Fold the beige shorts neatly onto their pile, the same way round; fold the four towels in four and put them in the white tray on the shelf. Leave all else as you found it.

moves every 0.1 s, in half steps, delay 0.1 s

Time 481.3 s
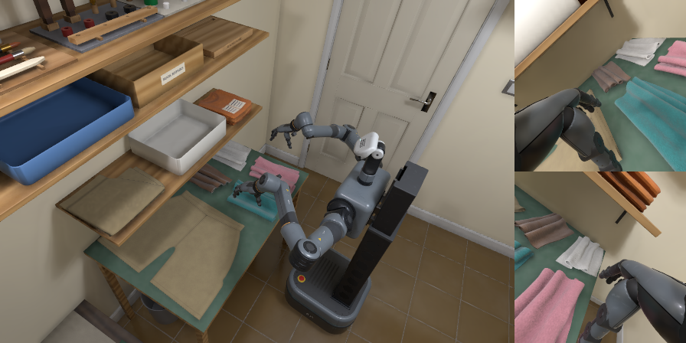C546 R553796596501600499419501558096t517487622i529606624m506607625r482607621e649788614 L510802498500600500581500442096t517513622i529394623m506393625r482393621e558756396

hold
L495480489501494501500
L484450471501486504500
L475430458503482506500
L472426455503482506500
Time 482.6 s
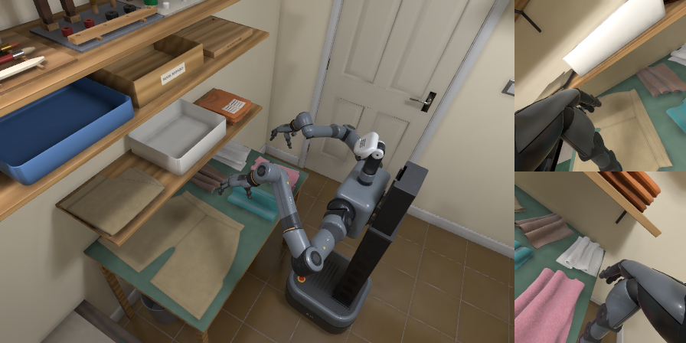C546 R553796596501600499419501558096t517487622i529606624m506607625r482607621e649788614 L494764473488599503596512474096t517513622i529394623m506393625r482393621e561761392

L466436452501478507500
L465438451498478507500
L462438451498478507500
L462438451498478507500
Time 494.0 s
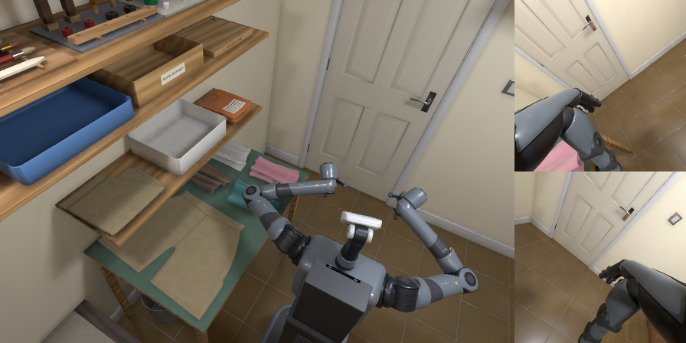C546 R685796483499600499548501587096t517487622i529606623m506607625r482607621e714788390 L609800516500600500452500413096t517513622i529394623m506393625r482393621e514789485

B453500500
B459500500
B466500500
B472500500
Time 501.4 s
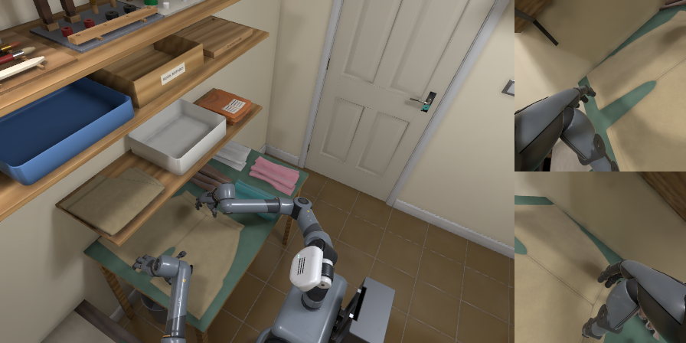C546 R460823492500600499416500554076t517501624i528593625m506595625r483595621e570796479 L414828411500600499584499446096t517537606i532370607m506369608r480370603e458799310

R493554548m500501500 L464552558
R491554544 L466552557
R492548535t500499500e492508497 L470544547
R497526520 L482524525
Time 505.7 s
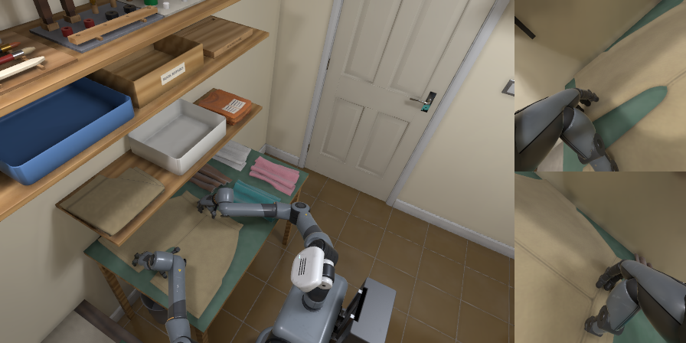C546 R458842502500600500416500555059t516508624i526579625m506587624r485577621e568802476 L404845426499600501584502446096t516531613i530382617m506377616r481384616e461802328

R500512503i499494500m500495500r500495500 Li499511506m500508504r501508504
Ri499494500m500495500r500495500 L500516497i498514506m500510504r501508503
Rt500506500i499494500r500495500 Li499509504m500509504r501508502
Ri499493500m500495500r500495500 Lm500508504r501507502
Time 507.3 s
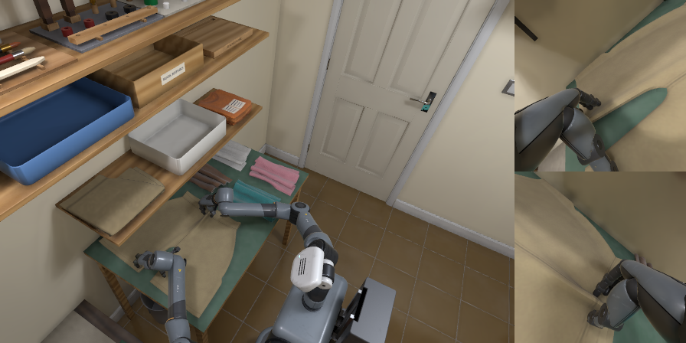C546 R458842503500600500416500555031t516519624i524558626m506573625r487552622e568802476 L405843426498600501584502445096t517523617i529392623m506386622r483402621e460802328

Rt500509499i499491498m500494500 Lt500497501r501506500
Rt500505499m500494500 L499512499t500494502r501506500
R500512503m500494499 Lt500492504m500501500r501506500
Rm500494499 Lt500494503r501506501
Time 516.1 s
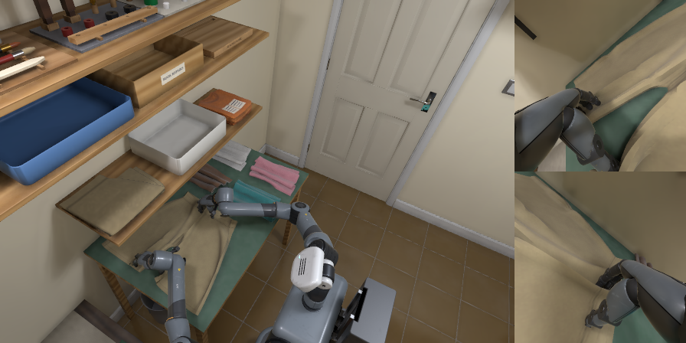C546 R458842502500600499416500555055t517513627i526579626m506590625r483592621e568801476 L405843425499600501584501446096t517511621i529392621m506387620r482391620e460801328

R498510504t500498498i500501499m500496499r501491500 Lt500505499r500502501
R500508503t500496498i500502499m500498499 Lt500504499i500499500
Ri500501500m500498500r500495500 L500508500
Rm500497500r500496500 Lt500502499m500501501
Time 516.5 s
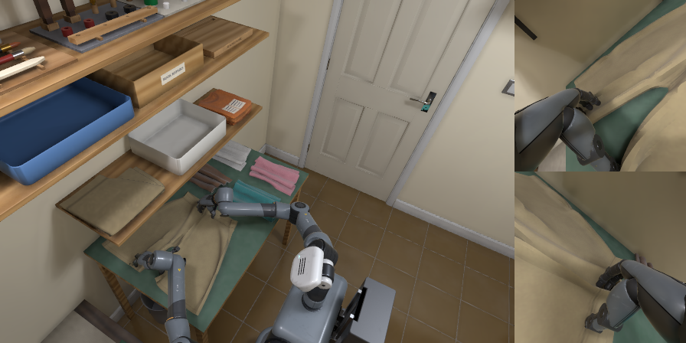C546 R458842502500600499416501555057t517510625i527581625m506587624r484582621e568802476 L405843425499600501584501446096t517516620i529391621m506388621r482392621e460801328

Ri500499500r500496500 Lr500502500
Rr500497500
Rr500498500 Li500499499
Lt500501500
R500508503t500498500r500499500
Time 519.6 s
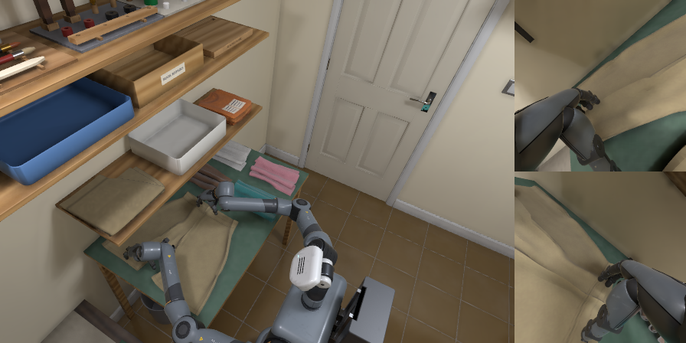C546 R460831502501600500416501554087t516494624i528598625m506598625r483598621e569798478 L394839432501600500584499445096t516520618i530387619m506386621r481387617e463794342

R517472495 L506458492
R520478495 L510466490
R520484495 L515472489
R520484495 L519476485
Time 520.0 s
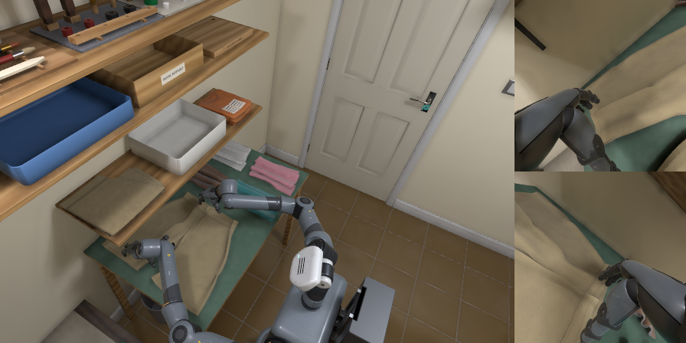C546 R463826501501600500416500554090t516493624i528600625m506599625r483600621e572795479 L395831430501600500584499446096t516520617i530386619m506385620r481385617e461792338

R519484494 L525478482
R519486494 L529482478e488502464
R519488494 L533484474e489502459
R520490495 L538486470
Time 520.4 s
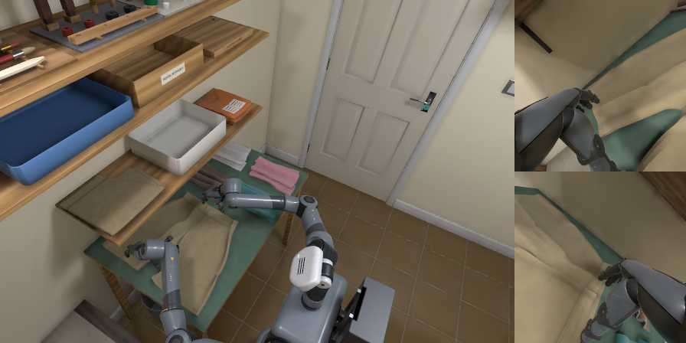C546 R467823500501600500416501554090t516493624i528600625m506599625r483600621e576794480 L401826426501600500584499446096t516520617i530386619m506385620r481385617e459793332

R521492494 L542488469
R522494491 L545492469
R521496494 L545494469
R513498496 L529498478
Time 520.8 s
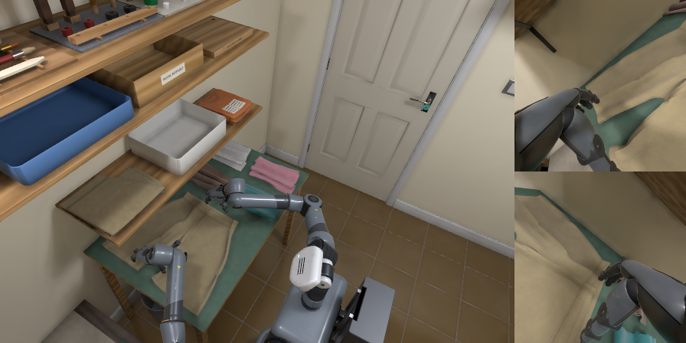C546 R472821498501600500416500554090t516493624i528600625m506599625r483600621e581792480 L410824419501600500584500446096t516520617i530386619m506385620r481385617e457795322

R504498499
hold
hold
hold
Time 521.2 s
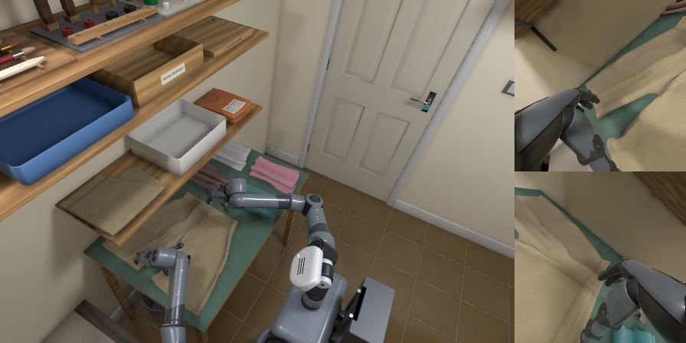C546 R473821498501600500416501554090t516493624i528600625m506599625r483600621e582792480 L412824417501600500584499446096t516520617i530386619m506385620r481385617e457796318

Li500501501m500501500
Lt500497502i500503503m500503502r500501501
Lt501494504i499506504m500505503r500504502
Lt500493504i499507504m500507504r501506503
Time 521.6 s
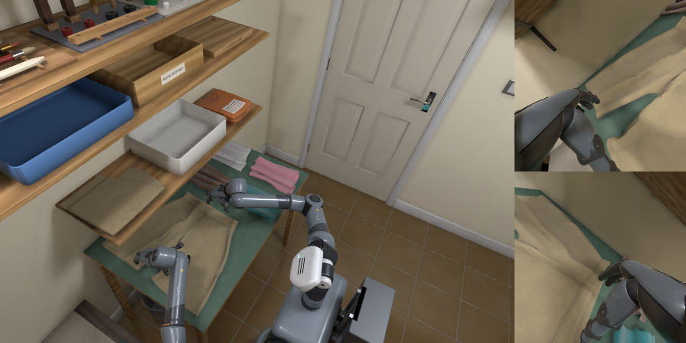C546 R473821498501600500416501554090t516493624i528600625m506599625r483600621e582792480 L412824417501600500584499446096t517519618i530387620m506386621r481386617e457796319

Lt500494503r501507503
hold
hold
hold
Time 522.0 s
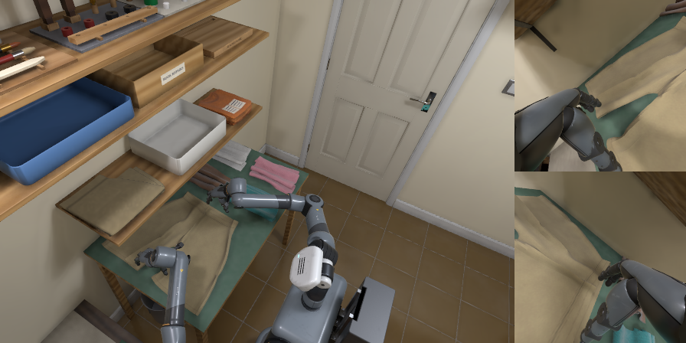C546 R473821498501600500416501554090t516493624i528600625m506599625r483600621e582792480 L412824417501600500584499446096t517513622i529394624m506392624r482393620e457796319

R512506489t501502500i500498500m500498500r500498500 L532504478t500497501i500503501m500504500r500504501
R525514477500498500500t501508500i499493500m500493500r501492500e533492500 L565510458499498501500t500492501i499508501m500509500r501510500
R531516468t500511500i499489500m500489500r501489500 L580512447t500489502i499512501m500513501r501513500
R529514470500498500500t500510500i499490500m500489500r501489500 L580510447500498500500t500488501i499510500m500513501r501512500e509518442
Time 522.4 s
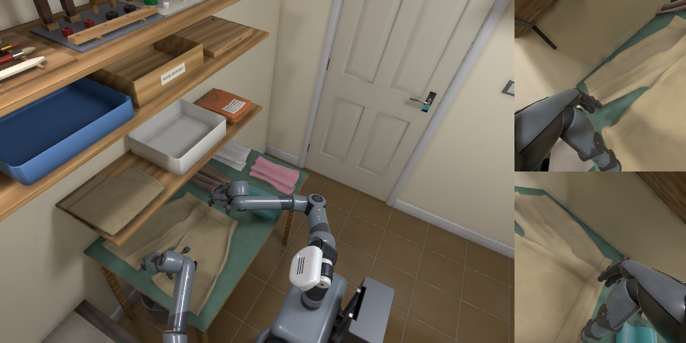C546 R476823495501600500415501553080t517498624i528595625m506595625r483596621e586791480 L421825412500600500584499446091t517507623i528401626m506399624r483400621e458799313

R529516473500496500500t500510500i499490500m500489500r501489500 L578512449499496499500t500488500m500512500r501512500e509512445
R528518474t500504500i500499500m500499499r500495500 L578514449t500490500i499506499m500511500r501511500
R529518473500498500500t501515499i500493500m500497499r500496500 L579514450499498499500t500491500i499509500m500505500r500505500
R528514471500498500500t500501500i500498500m500498500 L578512452500498500500t500495500i500503500m500505500r500504500
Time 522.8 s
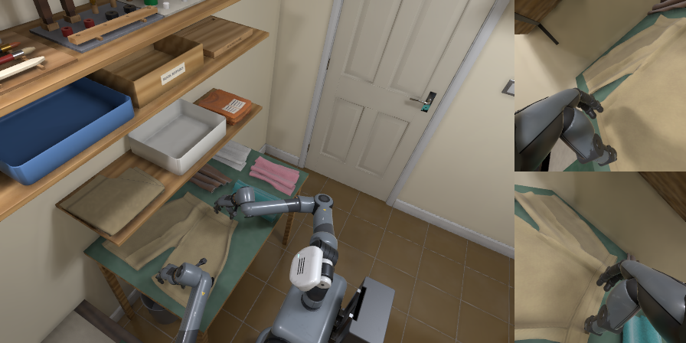C546 R482826489500600500414500552061t517508624i527586625m506586625r484584621e593790479 L438827401500600500585500448065t517494624i527411625m506413625r484415621e460803301

R528516471500496500500t500501499 L577512450i500503500m500503500
R528516471t499497500i500500499m500498500 L578514449499496499500i500500499m500501500
R528516471499498501500 L578514449t500491499i500506499m500503499e517510462
R528516474 L572512451497498500500t500499500i500502500m500501500e515506467
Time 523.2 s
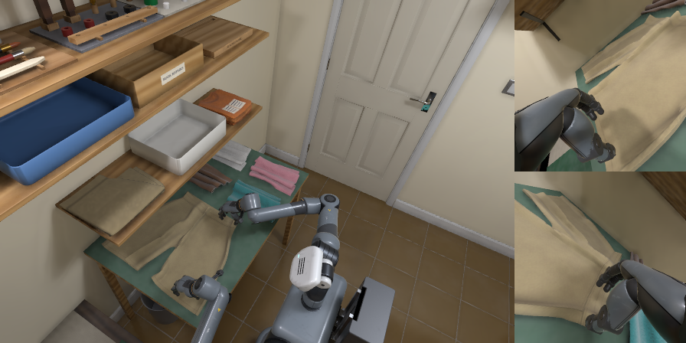C546 R489830483500600500413500550055t517511623i527582625m506583625r484583621e600788478 L455830391500600501586500450057t517490624i527416625m506416625r484417621e464807292

R518510484499498499500 L546506470t500494500i500503500m500503500e509504480
Lt500504500i500499500m500499500
Lm500499500
R499502501500500500500 Lm500499500
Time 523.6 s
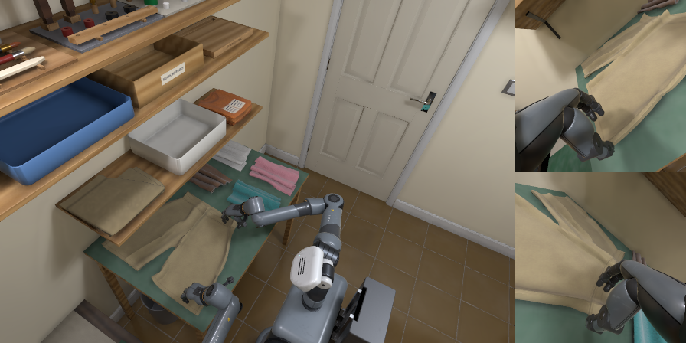C546 R492831480500600500413500549055t517511624i527582624m506583624r484583621e604786477 L463831386500600500587500450052t517486624i527418625m506418624r484417621e466807287

hold
hold
R499518501501500501500 L499518499503498503500
R497536506503500506500 L499538499504498504500
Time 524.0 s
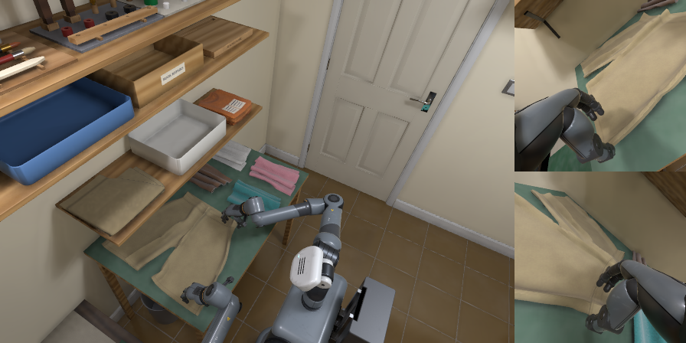C546 R492831480500600500413500549055t517511624i527582624m506583624r484583621e604786477 L463831386500600500587500450055t517489623i527418624m506417625r484417621e466807288

R497544506504500507500 L501548499505500506500
R498540504503500506500 L501542499505500506500
R500526503 L500526497
R499510501501500501500
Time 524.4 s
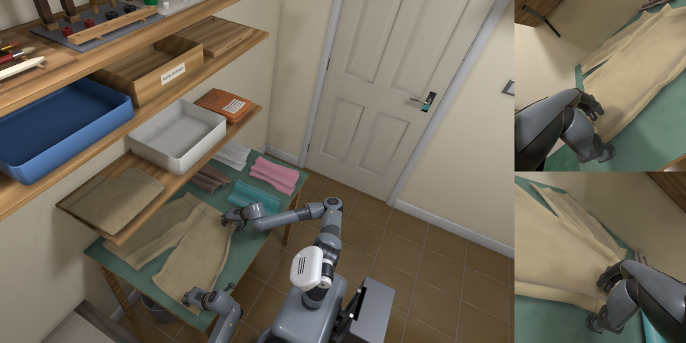C546 R491840481496600502413495549055t517511624i527583624m506583624r484583621e605791476 L463841386496600503587505451055t517489623i527418624m506417625r484417621e469811284

hold
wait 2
R500502500 L500502500
R500504500 L500504500
R500504500 L500506500
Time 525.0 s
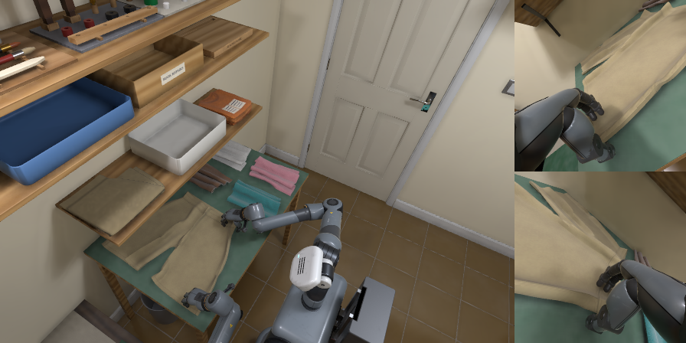C546 R491841481496600503413495549055t517511624i527583624m506583624r484583621e605792476 L462841385496600503587505451055t517489623i527418624m506417625r484417621e470811283

R500506500 L500506500
R500506500 L500506500
R500506500 L499506501
R500506500 L499508501
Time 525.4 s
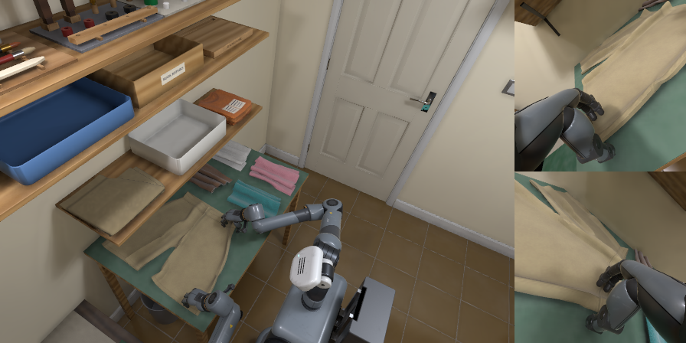C546 R491842481495600503413495549055t517511624i527583624m506583624r484583621e605793475 L462842386496600503587505451055t517489623i527418624m506417625r484417621e470811283

Rt500499500
hold
Lt500499500
Rt501499500 Lt500499501
hold
Rt501502500i500497500m500497500r500497500 Lt500496500i500503500m500503500r500503500
Rt500505500i499495500m500495500r500495500 Lt500495500i500505500m500505500r500505500
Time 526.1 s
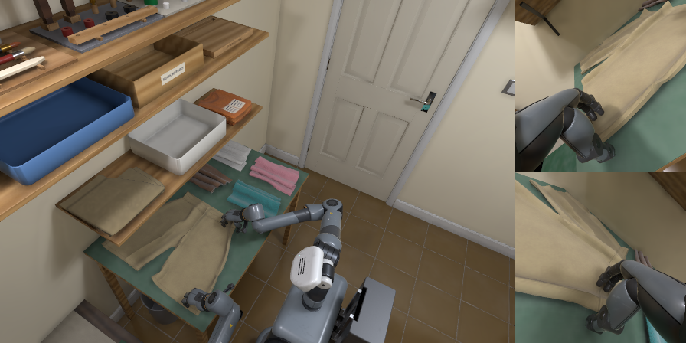C546 R491842481496600503413495549054t517511623i527582624m506583624r484583621e605793475 L462842386496600503587505451056t516490624i527418624m506417625r484417621e470811284

L499506499m500505500
Ri500495500m500495500r500495500 Li500505500m500505500r500505500
R499506501t500505500i500495500m500495500r500495500 Lt501495500i500505500m500505500r500505500
Rm500495500r500495500 Lm500505500r500505500
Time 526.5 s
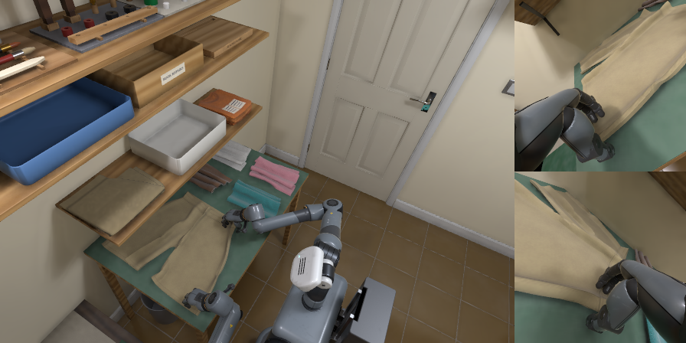C546 R491842481496600502413495549048t516513624i526577624m506577624r485577621e605793475 L463842386496600503587505451049t516489624i526423624m506423625r485423621e470811284

Rt501500500i500496500m500495500r500494500 Li500504500m500505500r500505500
Ri500496500m500495500r501494500 Lt500495500i500504500m500505500r500505500
Rm500495500r501494500 Lt500494500i500504500m500505500r500505500
Ri500496500m500495500r501494500 Li500504500m500505500r500505500
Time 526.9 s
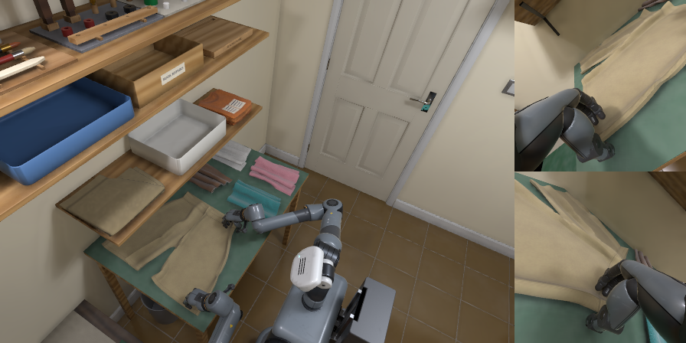C546 R491842481496600503413495549043t517512623i526572624m506571625r485570621e605793475 L463842386496600503587505451043t516488624i526428624m506429625r485429621e470811283

Rt500501500i500497500m500495500r501494500 Lt500493500i500504500m500505500r500505500
Ri500497500m500495500r501494500 Li500504500m500505500r500505500
Ri500497500m500495500r501494500 Lt500492500i500504500m500505500r500505500
Ri500497500m500495500r501494500 L497506500i500504500m500505500r500505500
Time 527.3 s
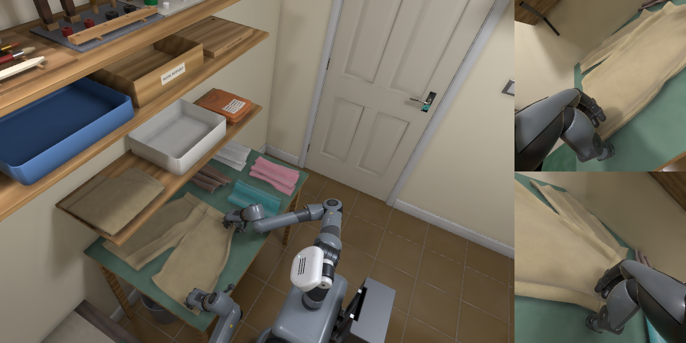C546 R491842481496600503413495549038t517512623i525568624m506566625r486563621e605793475 L463842386496600503587505451037t516488624i525433624m506435625r486435621e470811283

Ri500497500m500494500r501494499 Lt500491499i500504500m500506499r500505500
Ri500497500m500494499r501494499 Lt500490499i500504500m500506499r500505500
Ri500497500m500494499r501494500 Lt501490499i500504500m500505500r500505500
Ri500497500m500494500 Lt501491500i500504500m500504500r500505500
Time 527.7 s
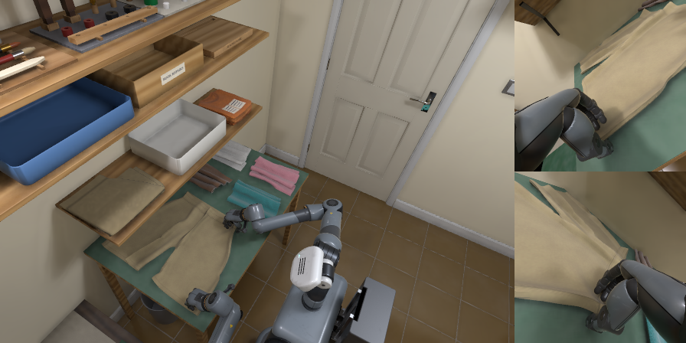C546 R491842481496600503413495549034t517512623i525564624m506560625r487556621e605793475 L463842386496600503587505451027t516483624i525438625m506441624r486441621e470811283

Ri500496500r500495500 Lt501492500i500505500m500504500r500505500
Rm500495500r501494500 Lt500492500i500505500m500505500r500505500
Ri500496500m500494499 Lt500491500i500505500m500505500r500505500
Ri500496500 Lt500490500i500505500m500505500r500505500
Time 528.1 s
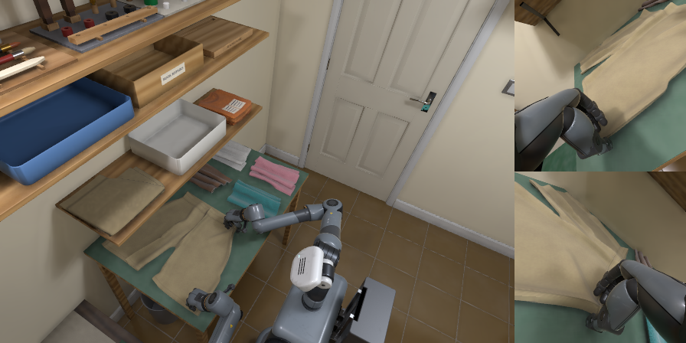C546 R491842481495600503413495549029t517512623i525560624m506555625r487550621e605793475 L463842386496600503587505451018t516479624i524443625m506446625r487447621e470811283

Ri500496500m500495500 Lt501490500i499505500m500506500r500505500
Ri500496500m500495500 Lt501488499i499506500
Ri500496500 Lt501487499i499506499
Ri500496500 L497506500t501488499
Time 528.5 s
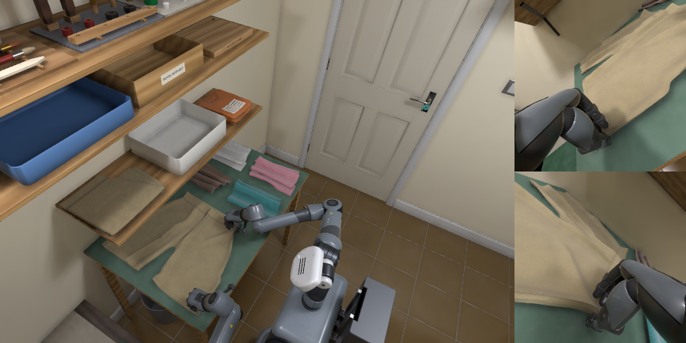C546 R491842481495600503413495549024t517512624i524555624m506549625r487548621e605793475 L463842386496600503587505451005t516472625i524449625m506452625r487452621e470811283

R500508500i500496500 Lt500490499
Ri500496500 Lt500489498
Ri500496500 Lt501488497i500504499m500503499
Rt500510500i500498500 Lt503476491i499512495m500506496
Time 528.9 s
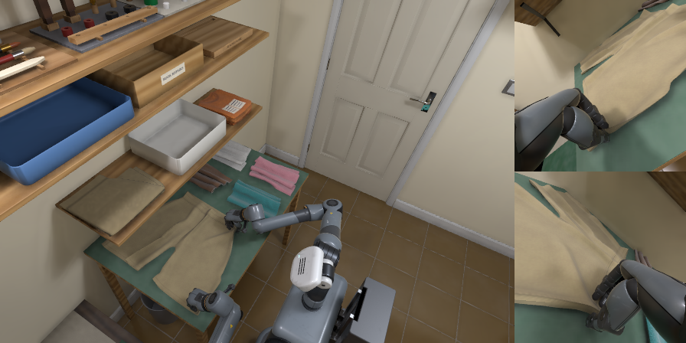C546 R491842482495600503413495549021t517512623i524551625m506548624r487548621e605793475 L463842386496600503587505451000t516467625i524450625m506452625r487452621e470811283

Rt501523497i499494497m500496498 Lt505465484i498519491m500510494
R500506500t503536492i499487493m500492496 L497506500t505462482i498519490m500510494
Rt504541487i499482491m500490495
L497506500
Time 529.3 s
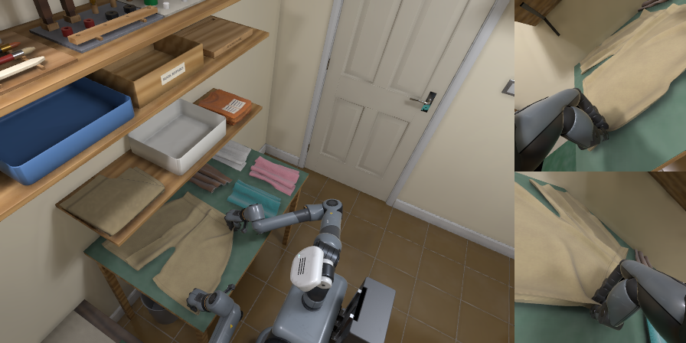C546 R491843481496600503413495549000t517528622i523543622m506545623r487547621e605793475 L463842386496600503587505451000t516464624i524452624m506453624r487452621e470811283

R500506500i499486492m500493496
Rt503530488
Rt503531488
R499508501
L496508501
hold
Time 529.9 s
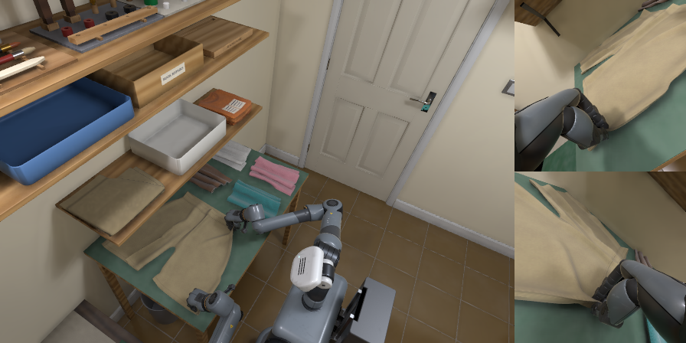C546 R491842481495600503413494549000t517531622i523546623m506545624r487547621e605793475 L463842385496600503587505451000t516463624i524452624m506453624r487452621e470811283

hold
R499508501 L496506501
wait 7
L497508500
hold
L496506501
hold
hold
R503496500 L503498497
R509488497 L507490493
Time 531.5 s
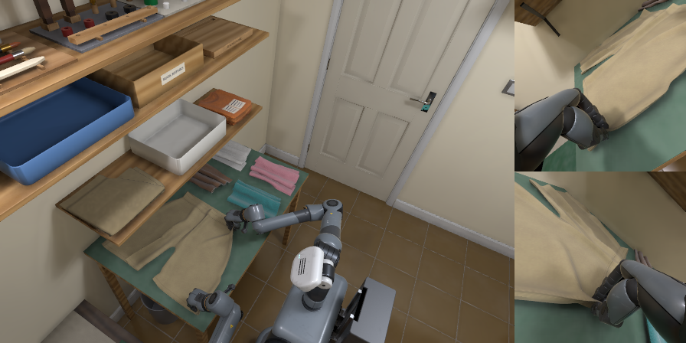C546 R491842481495600503413494549000t517531622i523546623m506546624r487547621e605793475 L463842385496600503587505451000t516463624i524452624m506453624r487452621e470812283

R511488495t504529488 L512488492
R516490491 L517492492e510518502
R519496491 L520496492e538562508
R519500491 L519498491e569598515
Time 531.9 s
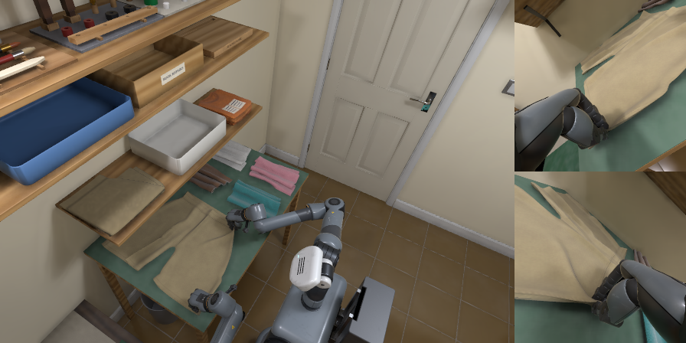C546 R493840480495600503413495549000t516532622i523546623m506546624r487547621e608790475 L465840384496600503587505451000t516463624i524451624m506452625r487452621e471813283

R520500489 L520500489e588604521
R523500489499500499500 L522502485e600598525
R526502487 L522502482e609588529
R524504488 L520502484e609574532
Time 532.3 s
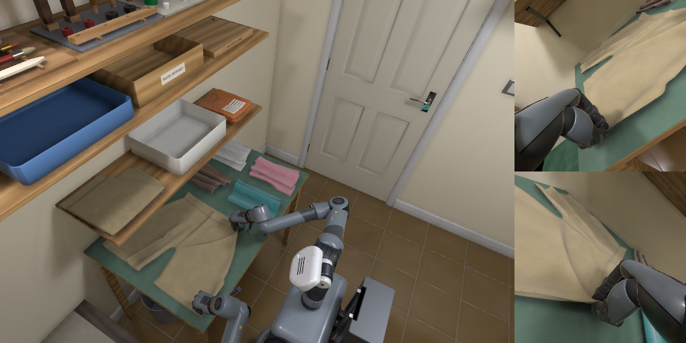C546 R497840478496600502413495549000t516533622i523547624m506547624r487547621e612787474 L469840382496600503587505451000t516463624i524451624m506452625r487452621e488834287

R514502492 L513502491e570540522
R506500497 Le524512508
R501500499500500500500
hold
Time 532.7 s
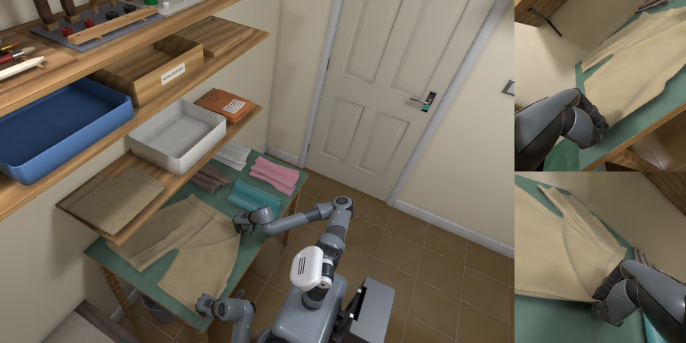C546 R501841477496600502413495549000t516533622i523547624m506547624r487547621e615785473 L472841380496600503587505451000t516463624i524451624m506452625r487452621e503843291

L501500499
Rt504527489 L501498499t505466484i498519491m500510495
R503496500t503516494i500495497m500502498r499509501 L503496497t503480491i499507497m500499498r499491502e512508510
R504494499t501493501i502521503m500522502r498523502 L503494497t501508500i502483502m500483501r498476502e524514516
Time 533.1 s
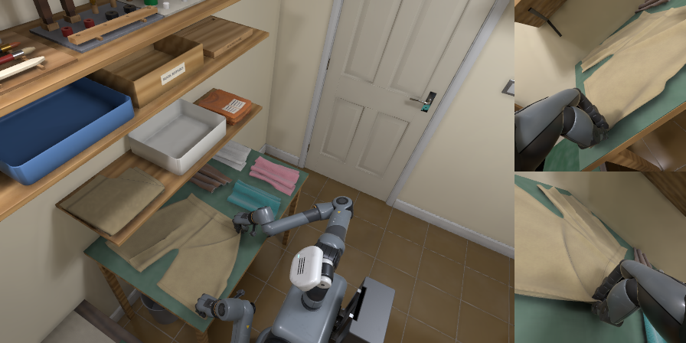C546 R501841476496600502413495549000t516533622i523547624m506547624r487547621e615785473 L472841379496600503587505451000t516463624i524451624m506452625r487452621e503843291

Rt500476502i503534502m500532501r497531500 L504494499t501526500i503467501m500467500r497469500e518510513
R501498499t500471502i503537501m500534501 Lt501532500i503465499r498476499e505502506
Rt500479501i502521499m500520499 Lt500525500i502477498m500482499r499488498
Rt500492500i501509499m500509499r499510499 Lt500511499i501490499m500490499r499491499
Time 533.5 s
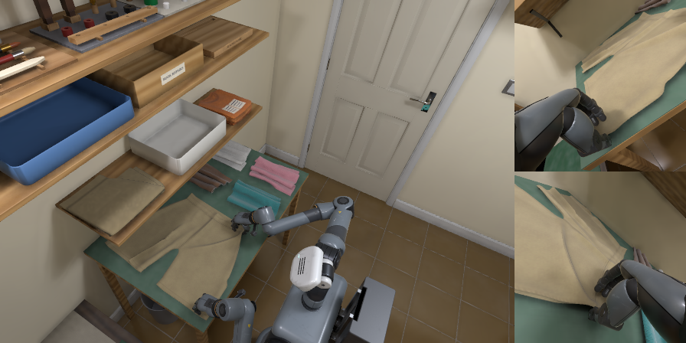C546 R502840476496600502413495549043t517516624i526576626m506576626r485576622e615784472 L473840379496600503587505451040t517481624i526425626m506425625r485424622e507845294

Ri500501499 Lt500502500
hold
hold
hold
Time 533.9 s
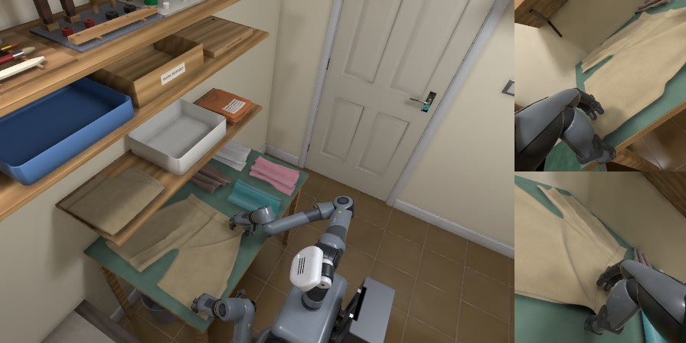C546 R501840476496600502413495549060t517508624i527584625m506585625r484585621e615784472 L473840379496600503587505451060t517492624i527415625m506415624r484415621e507845294

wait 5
R503468497501500501500 L496468501500498503500e528518548
R503438497503500503500 L491440503e538524588
R490440507504500504500 L477442513503500503500e510512584
R470458520504500504500 L457458527503500506500
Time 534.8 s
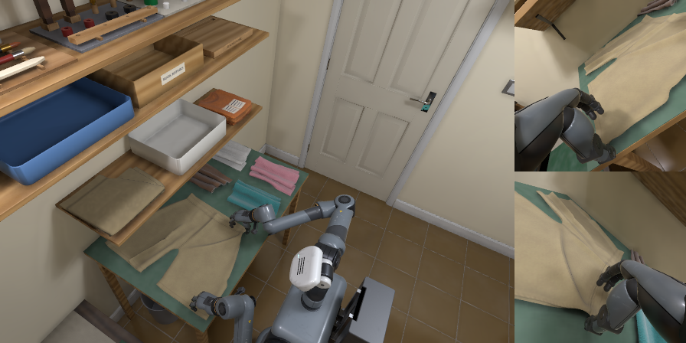C546 R502833476494600503413494549060t517508624i527584625m506585625r484585621e616781472 L472833379495600503587506452060t517492624i527415625m506415624r484415621e511848303

R449470534503500506500 L434472540504500507500
R441476539504500507500 L421478550504500507500e444478536
R444484539504500507500 L420484553504500507500e431472520
R446492536504500507500 L422490551504500507500e440472515
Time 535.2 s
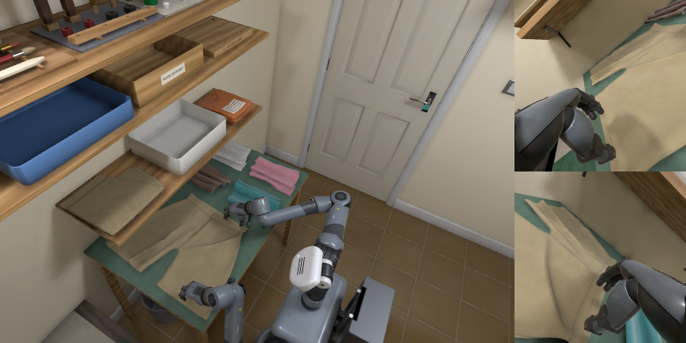C546 R492826482490599506414489549060t517508624i527584625m506585625r484585621e609779475 L459826387491599505587511452060t517492624i527415625m506415624r484415621e502846314

R451498532503500506500 L425496546504500507500e457476518
R454498530503500506500 L429498544
R458500528 L431500546504500504500
R458500528503500503500 L431502546504500504500
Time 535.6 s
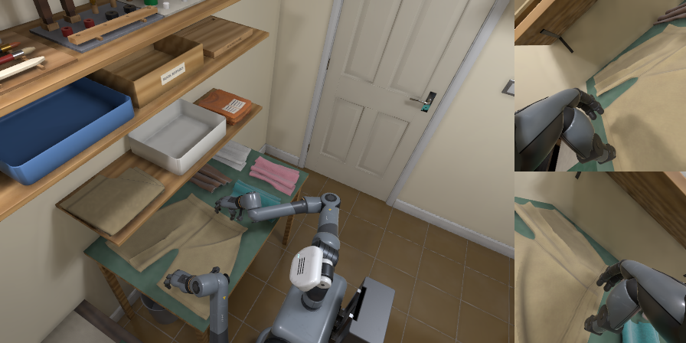C546 R481825490487599508414484549060t517508624i527584625m506585625r484585621e600787478 L443825398487599507586515452060t517492624i527415625m506415624r484415621e492840319

R457500527504500504500 L432502544503500506500
R458502525503500506500 L431502546503500506500
R459504527 L431504546504500504500
R461504528501502504500 L431504546504500504500
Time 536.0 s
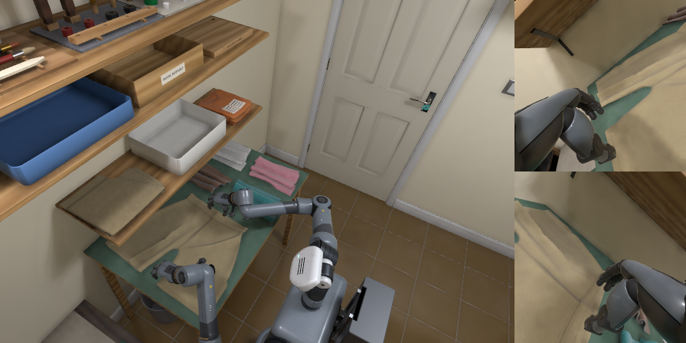C546 R472825495484598509414482548060t517508624i527584625m506585625r484585621e591793479 L428825407484598508586518452060t517492624i527415625m506415624r484415621e485835325

R461504526504500504500 L431506546503500506500
R462506524504500504500 L431508546503500506500
R462508524501500504500 L429508547504500504500
R462508524501500504500 L429510547504500504500e464454520
